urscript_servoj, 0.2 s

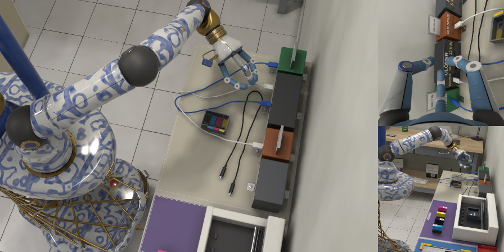R joints -37 63 49 75 -104 100 -43, 518 410 146, 81 -40 -43, -30 35 -89, 25, tips 0 -21 147, 18 10 146, -18 10 146. Torso joints 508. Base. Camera 679 -269 1303, -21 37 -90, 91 41 -4
servoj([-0.6437, 1.1038, 0.8515, 1.3072, -1.8098, 1.7498, -0.7553])
rq_move(210)
set_thumb([0.000, -0.021, 0.147])
set_index([0.018, 0.010, 0.146])
set_middle([-0.018, 0.010, 0.146])
set_torso([0.508])
set_base([0.000, 0.000, 0.0000])

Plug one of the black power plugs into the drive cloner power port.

servoj([-0.6375, 1.0566, 0.7757, 1.2892, -1.6279, 1.7616, -0.7089])
rq_move(208)
set_index([0.018, 0.011, 0.146])
set_middle([-0.018, 0.011, 0.146])
set_torso([0.506])
